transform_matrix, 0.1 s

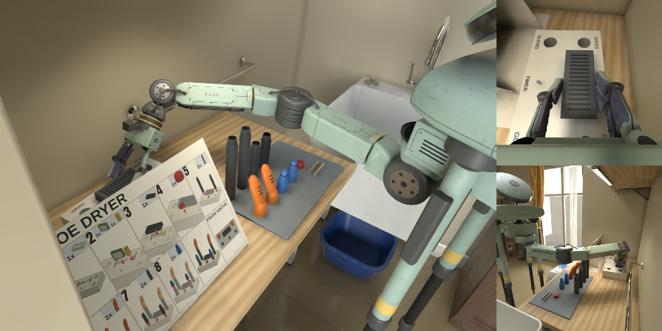R 694 544 903, -33 64 -70, 89 46 1, 55. Base. Camera -67 702 1514, 64 -47 -61, -55 -83 6
matrix: -0.328 0.886 -0.328 0.694 0.615 0.464 0.637 0.544 0.717 0.007 -0.697 0.903; gripper: 0.055
base: 0.000 0.000 0.000

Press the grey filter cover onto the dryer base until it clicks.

matrix: -0.328 0.886 -0.328 0.693 0.615 0.464 0.638 0.544 0.717 0.007 -0.697 0.903; gripper: 0.071
